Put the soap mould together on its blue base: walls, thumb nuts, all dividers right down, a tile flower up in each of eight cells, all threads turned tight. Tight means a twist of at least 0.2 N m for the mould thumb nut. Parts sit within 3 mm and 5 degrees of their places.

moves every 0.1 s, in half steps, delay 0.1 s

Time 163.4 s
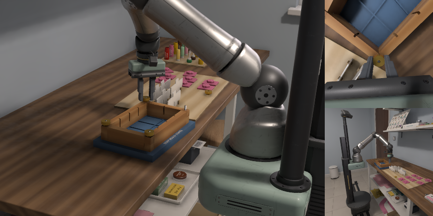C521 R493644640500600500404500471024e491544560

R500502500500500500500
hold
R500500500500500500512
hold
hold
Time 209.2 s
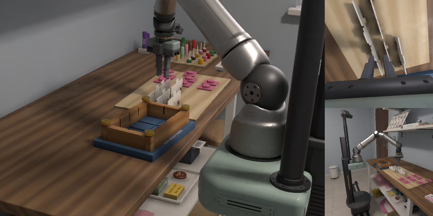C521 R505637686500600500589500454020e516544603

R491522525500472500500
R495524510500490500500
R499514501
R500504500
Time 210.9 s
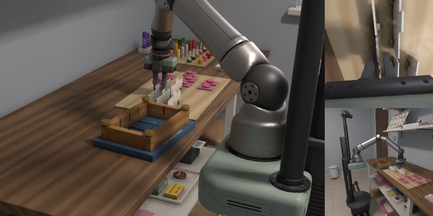C521 R504654689500600500594500466020e515554610

hold
R500500500500500500480
hold
hold
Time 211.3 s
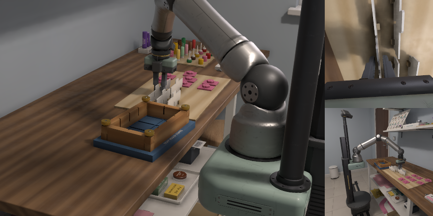C521 R504654689500600500594500466002e515554610

hold
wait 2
R500474500
R499446499
R499418499
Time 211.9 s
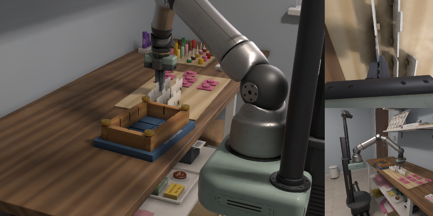C521 R504648689500600500594500465002e516551609

R499400496
R498400474
R497416448500502500500e502438441
R492446416500504500500
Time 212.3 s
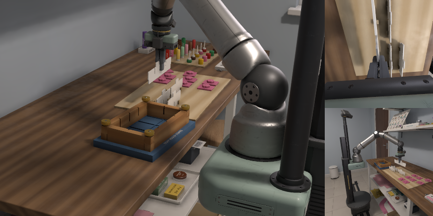C521 R504627683500600500594500465002e518538599

R489476395500504500500
R490492388499504499500
R490498385499504499500
R488502385500506500500
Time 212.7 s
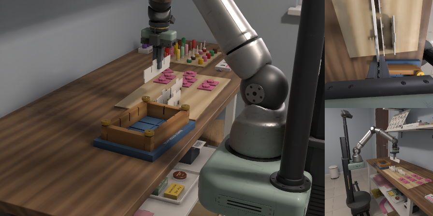C521 R501624659500600500592500462002e520524580

R490500385500506500500
R490500385499504499500
R489500387499504499500
R489500387499504499500
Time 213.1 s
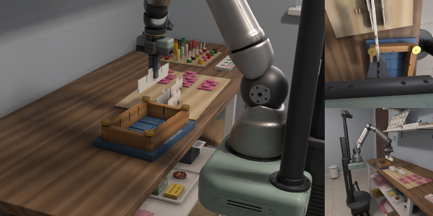C521 R499624633500600501591500458002e526515563

R489500387499504501500
R490508391499504501500
R491520401499504499500
R493540438
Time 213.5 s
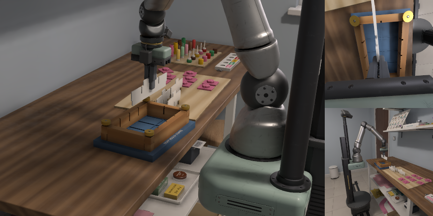C521 R496627609500600500590500455002e535509552

R496556476500502500500
R500550497
R500534500
R500516500
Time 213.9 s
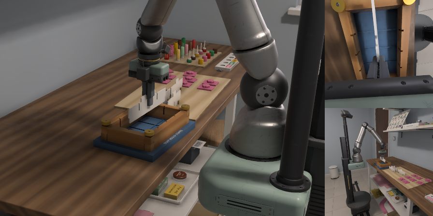C521 R496637606500600500589500455002e529512554

hold
hold
R500506500
R500514500
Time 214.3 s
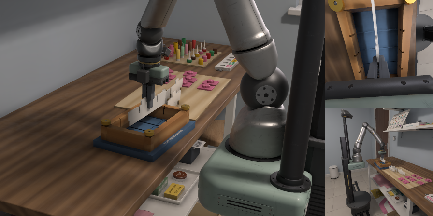C521 R496638606500600500589500455002e528512554

R500514500
R500512500
R500514500
R500516500
